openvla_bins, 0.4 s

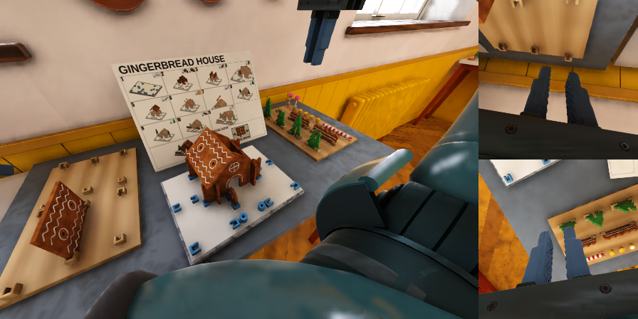R 158 -218 339, 1 73 68, -37 -63 68, 15. L -463 23 301, -16 15 98, -97 18 -18, 19. Base. Head -32 43. Camera 364, 0 -73 -68

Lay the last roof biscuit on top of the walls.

128 128 128 128 128 128 34 128 128 128 128 128 128 43 81 79 145 128 128
